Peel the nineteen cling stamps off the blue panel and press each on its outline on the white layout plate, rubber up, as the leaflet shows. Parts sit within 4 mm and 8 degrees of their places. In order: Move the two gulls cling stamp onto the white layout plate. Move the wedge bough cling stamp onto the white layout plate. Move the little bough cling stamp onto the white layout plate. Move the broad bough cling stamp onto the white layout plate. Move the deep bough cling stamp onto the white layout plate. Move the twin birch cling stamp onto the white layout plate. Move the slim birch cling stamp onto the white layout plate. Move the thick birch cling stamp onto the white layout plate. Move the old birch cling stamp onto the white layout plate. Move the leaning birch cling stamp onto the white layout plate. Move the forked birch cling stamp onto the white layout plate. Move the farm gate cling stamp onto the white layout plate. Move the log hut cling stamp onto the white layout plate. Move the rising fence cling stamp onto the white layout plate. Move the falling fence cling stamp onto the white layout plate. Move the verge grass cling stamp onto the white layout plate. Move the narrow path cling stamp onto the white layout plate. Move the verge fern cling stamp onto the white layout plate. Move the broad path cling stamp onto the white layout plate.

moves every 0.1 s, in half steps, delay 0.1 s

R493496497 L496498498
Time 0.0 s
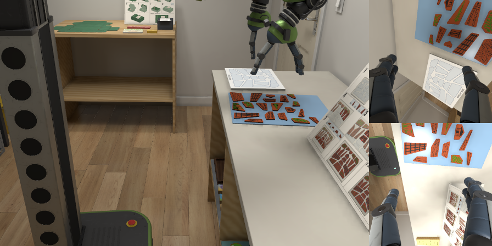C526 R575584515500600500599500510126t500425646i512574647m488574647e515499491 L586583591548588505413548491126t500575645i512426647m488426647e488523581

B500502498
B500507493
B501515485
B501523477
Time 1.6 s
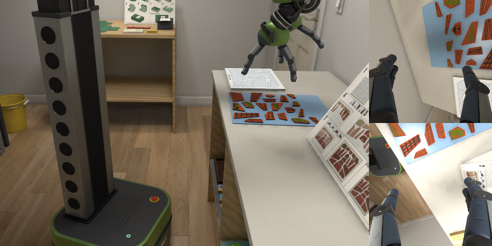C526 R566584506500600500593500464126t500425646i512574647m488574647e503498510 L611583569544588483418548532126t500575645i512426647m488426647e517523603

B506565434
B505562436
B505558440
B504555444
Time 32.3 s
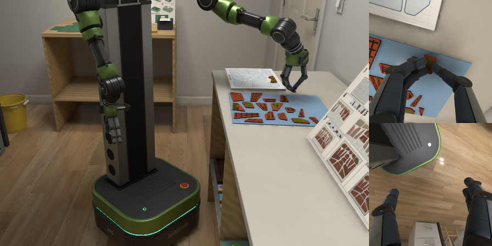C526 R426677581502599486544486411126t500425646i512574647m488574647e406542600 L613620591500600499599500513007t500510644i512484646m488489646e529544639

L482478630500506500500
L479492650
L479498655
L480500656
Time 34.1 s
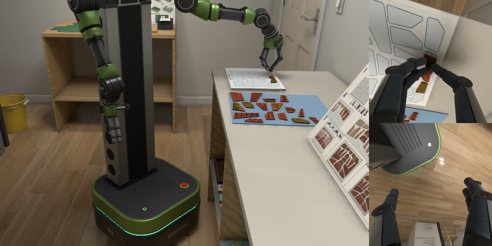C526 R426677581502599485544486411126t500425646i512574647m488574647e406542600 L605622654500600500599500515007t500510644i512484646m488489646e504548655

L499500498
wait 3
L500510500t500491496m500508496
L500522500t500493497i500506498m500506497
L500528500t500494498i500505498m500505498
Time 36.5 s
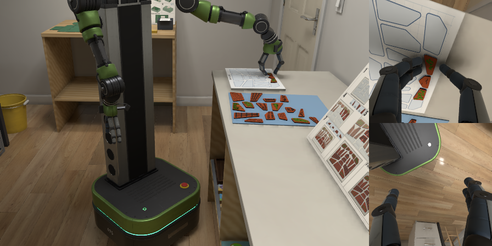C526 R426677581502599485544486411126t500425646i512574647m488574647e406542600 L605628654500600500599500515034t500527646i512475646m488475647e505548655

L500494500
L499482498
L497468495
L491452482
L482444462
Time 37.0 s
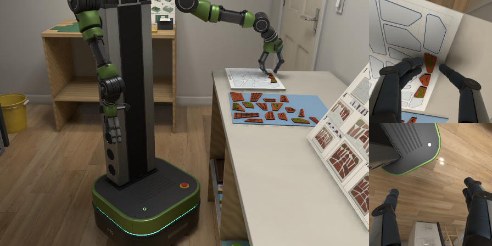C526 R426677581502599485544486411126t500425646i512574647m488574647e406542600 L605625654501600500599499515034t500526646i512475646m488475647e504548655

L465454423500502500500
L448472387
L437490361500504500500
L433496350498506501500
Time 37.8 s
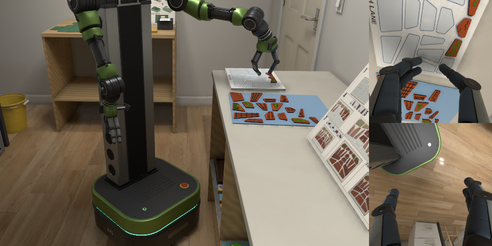C526 R426677581502599485544486411126t500425646i512574647m488574647e406542600 L589617617501600501599499511034t500526646i512475646m488475647e499547660

L431500346498504501500
L431500346498504501500
L431500346
L433502350499500503500
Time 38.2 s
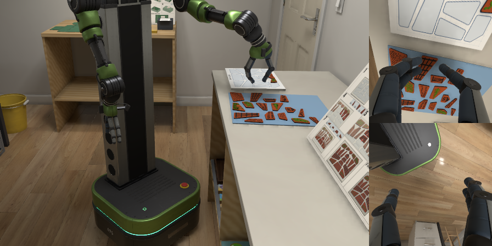C526 R426677581502599485544486411126t500425646i512574647m488574647e406542600 L577617591501600500600499508034t500526646i512475646m488475647e506548656

L440512367499498503500
L450522391499496503500
L468532428
L482536462498498501500
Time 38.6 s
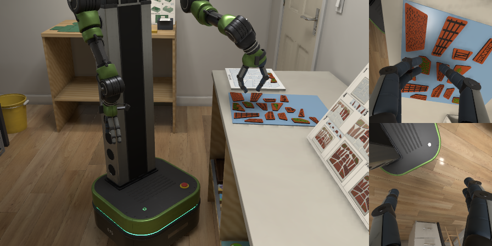C526 R426677581502599486544486411126t500425646i512574647m488574647e406542600 L567619567501600501600499508034t500526646i512475646m488475647e513547642

L493528488
L497514499
hold
hold
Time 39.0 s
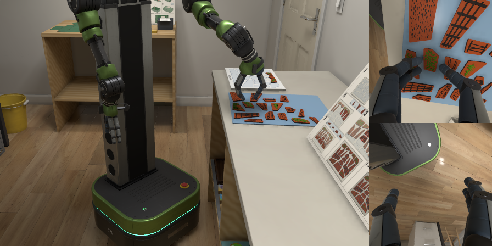C526 R426677581502599486544486411126t500425646i512574647m488574647e406542600 L565624562500600500600500509034t500526646i512475646m488475647e514546637

hold
hold
L500512500
L501526502
L501530502
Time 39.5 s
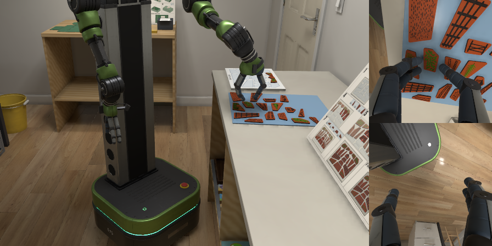C526 R426677581502599486544486411126t500425646i512574647m488574647e406542600 L565625562500600500600500509034t500526646i512475646m488475647e515546637

L501524502
L500514500
hold
hold
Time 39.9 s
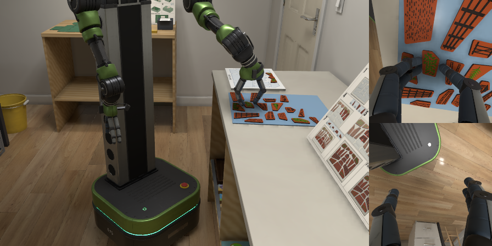C526 R426677581502599486544486411126t500425646i512574647m488574647e406542600 L565629562500600500600500509034t500526646i512475646m488475647e515545636

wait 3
L499500503
hold
hold
Lt500494500i500505500m500506500
hold
Lt500494500i500505500m500506500
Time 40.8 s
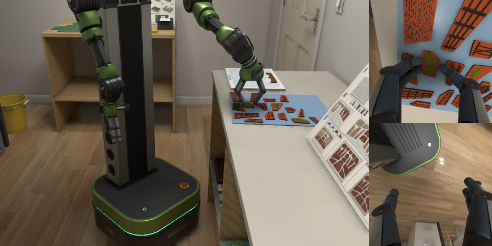C526 R426677581502599486544486411126t500425646i512574647m488574647e406542600 L565630562500600500600500509032t500525646i512476647m488476647e515545636

Lt500497499i500502499m500502499
Lt500494497i500504498m500504498
hold
Lt500494498i500505499m500505499
L499500503
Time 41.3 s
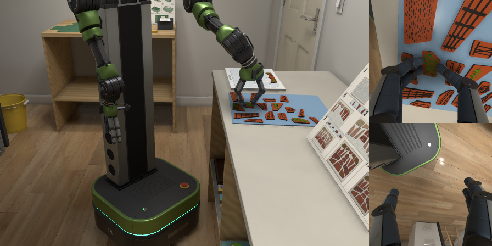C526 R426677581502599486544486411126t500425646i512574647m488574647e406542600 L565629562500600500600500509022t500518644i512479646m488480646e515545636

L499498503t500496499i500505499m500505499
hold
L501496502t500495499i500505499m500505499
L501496502t500494499i500505499
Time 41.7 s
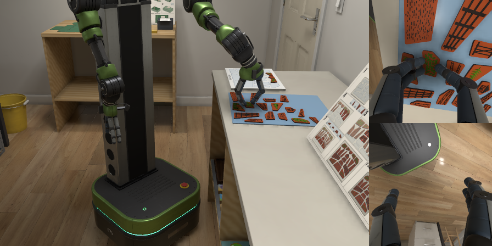C526 R426677581502599486544486411126t500425646i512574647m488574647e406542600 L565629562500600500600500509019t500517644i512481646m488482646e515545636

L501484502t500493498i500506499m500505499
L499468503500498500500t500492497i500506498m500506498
L506450515500484500500i500507498m500507498
L514438535500460500500t500491496i500508497m500508497
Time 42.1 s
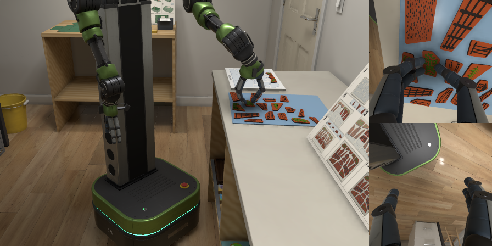C526 R426677581502599486544486411126t500425646i512574647m488574647e406542600 L565627562500600500600500509018t500517644i512481646m488482646e515546637

L528444564500426500500
L537464589500394500500
L546484607496374497500
L549496612491366496500
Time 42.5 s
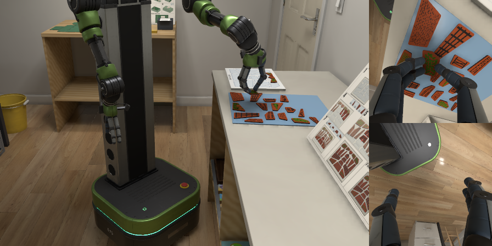C526 R426677581502599486544486411126t500425646i512574647m488574647e406542600 L570618573500600499585500552018t500517644i512481646m488482646e515546640

L548498615484364491500
L546500614475364486500
L543500613471364484500
L544498611467366486500
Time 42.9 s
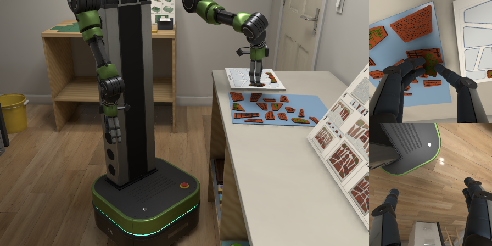C526 R426677581502599486544486411126t500425646i512574647m488574647e406542600 L577617590507599492531505595018t500517644i512481646m488482646e515547645

L545498610467366490500
L545496610469366496500
L545498610471364502500
L547496609472364506500
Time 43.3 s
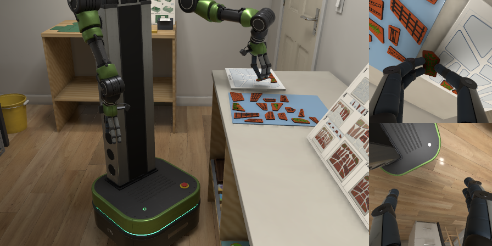C526 R426677581502599485544486411126t500425646i512574647m488574647e406542600 L586617611525596485447527580018t500517644i512481646m488482646e511548653

L547498609473364508500
L548498610472366511500
L548500610473366512500
L548502610474366514500
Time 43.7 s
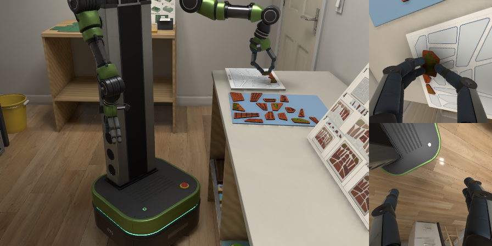C526 R426677581502599485544486411126t500425646i512574647m488574647e406542600 L595617630530595491406531512018t500517644i512481646m488482646e513547654

L547502609475366518500
L549502608478366523500
L552500608482366530500
L552500608485366535500
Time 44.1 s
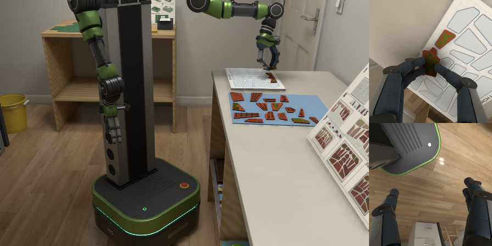C526 R426677581502599485544486411126t500425646i512574647m488574647e406542600 L603617649522597499425516436018t500517644i512481646m488482646e521547656

L551498611487366534500
L549498612489366526500
L548498615492364518500
L549498617496362509500
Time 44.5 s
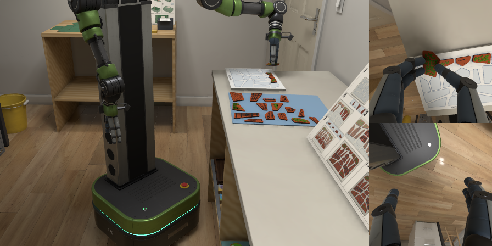C526 R426677581502599485544486411126t500425646i512574647m488574647e406542600 L611618666505600501482502402018t500517644i512481646m488482646e530545661

L549498617497362504500
R497500499 L550496618500362500500
L547498613502368499500
L544500603504382498500
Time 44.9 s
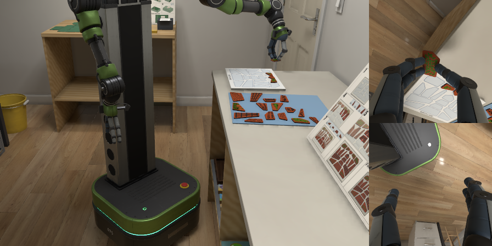C526 R426677581502599485544486411126t500425646i512574647m488574647e407542600 L621618688499600499568500427018t500517644i512481646m488482646e533543667

L538504584504404498500
L529510562504428498500
L516510539504454498500
hold
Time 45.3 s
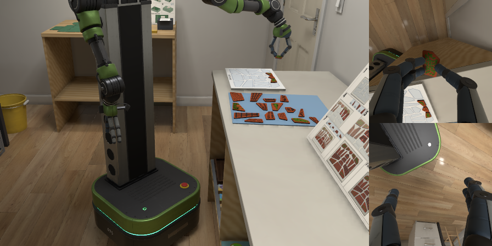C526 R426677581502599485544486411126t500425646i512574647m488574647e407542600 L627619702500600499595500470018t500517644i512481646m488482646e535542670

hold
L498498501
hold
hold
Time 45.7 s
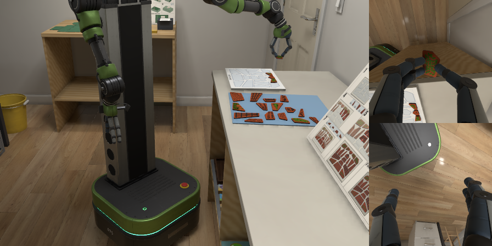C526 R426677581502599485544486411126t500425646i512574647m488574647e407542600 L628619704500600500598500480018t500517644i512481646m488482646e536542670

L499498498500500500500
hold
B502497501
B506491505
B513482510
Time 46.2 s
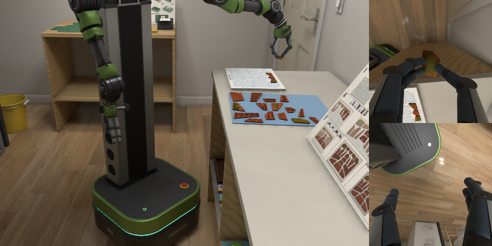C526 R426677581502599485545486412126t500425646i512574647m488574647e407542600 L628620704500600500598500480018t500517644i512481646m488482646e536542670

B521473515
B528464520
B533457524
B537452527
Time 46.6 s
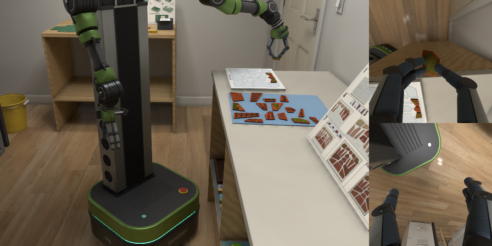C526 R426677564503599485549486414126t500425646i512574647m488574647e407542585 L622619697500600500599500485018t500517644i512481646m488482646e532542660

B540449528
B541447530
B541447530
B539449529
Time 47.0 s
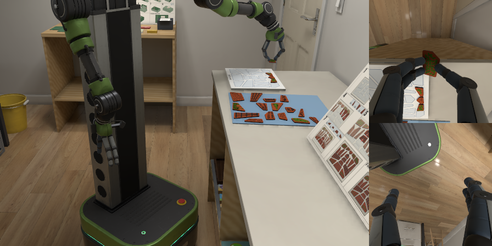C526 R429677534504599486556486418126t500425646i512574647m488574647e407542554 L613619683500600500600500493018t500517644i512481646m488482646e527542639

B537453526
B532458523
B527465520
B520473516
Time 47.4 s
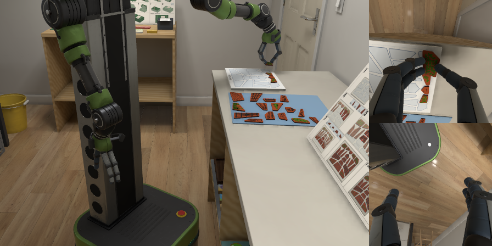C526 R433678508505599487562486423126t500425646i512574647m488574647e411542525 L606619670500600500600500500018t500517644i512481646m488482646e523542620

B514482510
B506492504
hold
hold
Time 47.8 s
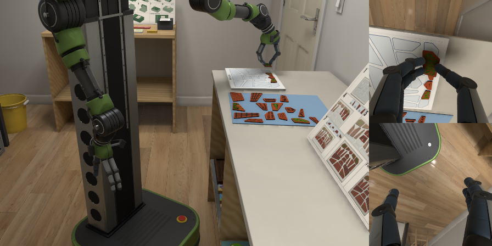C526 R435677499505599487564486424126t500425646i512574647m488574647e413542514 L604619666500600500600500503018t500517644i512481646m488482646e522542612

hold
hold
hold
L499516496
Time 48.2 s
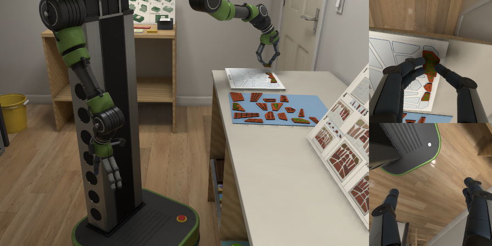C526 R435677500505599486564486424126t500425646i512574647m488574647e413542514 L604620667500600500600500503018t500517644i512481646m488482646e522542612

L499536502t500492498i500507498m500506498
L497542505500498500500t500494498i500505498m500505498
L497534505t500495499i500504499m500504499
L499522502t500496499
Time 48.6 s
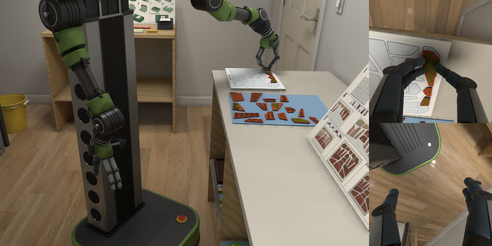C526 R436677500505599486564486424126t500425646i512574647m488574647e413542514 L603625667500600500600500503018t500517644i512481646m488482646e524541613

L500514500i500503499m500503499
Lt500497499
hold
Lm500502499
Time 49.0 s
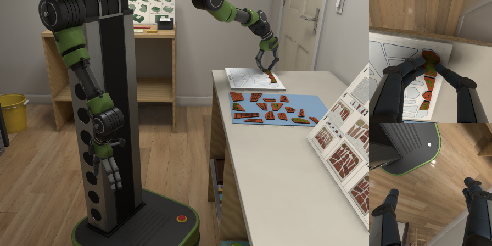C526 R435677500506599486564486424126t500425646i512574647m488574647e413542514 L604627668500600500600500504019t500517645i512481646m488482646e525540614

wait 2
Lt500499500i500502500m500501500
L497500497t500503500i500498500m500498500
L497498497t500508501i500495501m500494501
L497494497t500509501i500494501m500492501
L499480498t500509501i500495501
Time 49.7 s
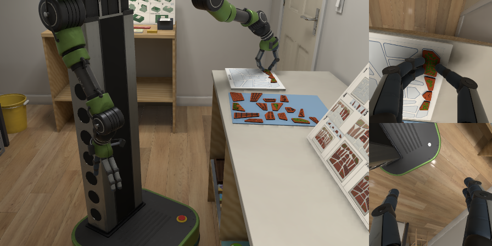C526 R435677500505599486564486424126t500425646i512574647m488574647e413542514 L603627667500600500600500504023t500519645i512479646m488480646e525541614

L498464492500502500500t500504500i500497500m500497500
L498448468500510500500
L497442433500520500500
L498456389500532500500
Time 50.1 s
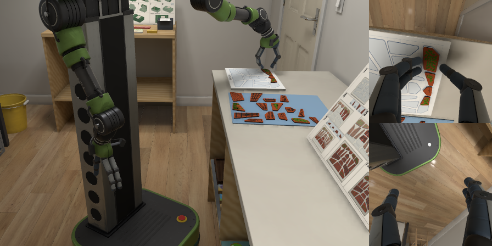C526 R435677500505599486564486424126t500425646i512574647m488574647e413542514 L604621665500600500600500501036t500527645i512474647m488475647e521543610

L499476354500542500500
L497492331500552500500
L497498325500556500500
L497500323500560500500
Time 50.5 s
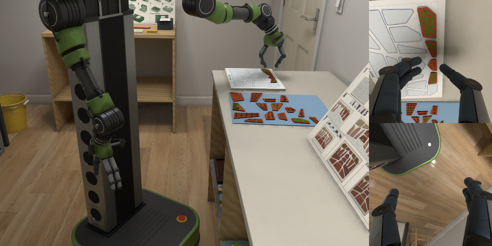C526 R435677500505599486564486424126t500425646i512574647m488574647e413542514 L603617644500600501598500480036t500527645i512474647m488475647e515545602

L497500323498560501500
L499500322498562501500
L499500322498564501500
L499500322498566501500
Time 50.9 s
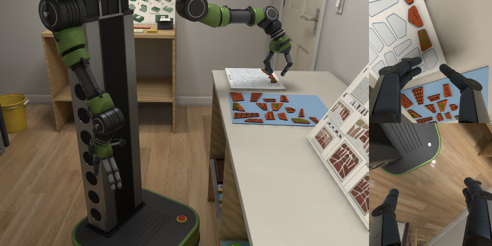C526 R435677500505599486564486424126t500425646i512574647m488574647e413542514 L603617614500600501585501447036t500527645i512474647m488475647e508547594

L497500323498566501500
L497500323498566501500
L499500322498566501500
L499500322498564501500
